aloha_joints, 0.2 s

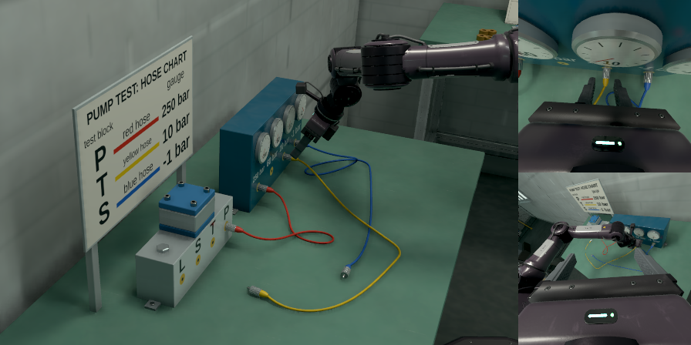R joints 84 62 -24 141 -73 19 -29, 361 -61 513, 44 75 -50, 66 -64 -38, 110. L joints 82 25 -104 81 -57 -31 -30, 622 115 72, 50 8 -86, 15 -99 0, 34. Torso joints 759. Base. Camera -76 1661 887, 41 -79 -46, -88 -48 4
[1.437, 0.444, -1.816, 1.421, -0.999, -0.548, -0.517, 0.31, 1.462, 1.083, -0.424, 2.462, -1.267, 0.340, -0.502, 1.00, 0.759, 0.000, 0.000, 0.000]

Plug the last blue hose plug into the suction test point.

[1.456, 0.509, -1.766, 1.568, -1.164, -0.599, -0.313, 0.31, 1.463, 1.082, -0.425, 2.461, -1.269, 0.339, -0.501, 1.00, 0.759, 0.000, 0.000, 0.000]
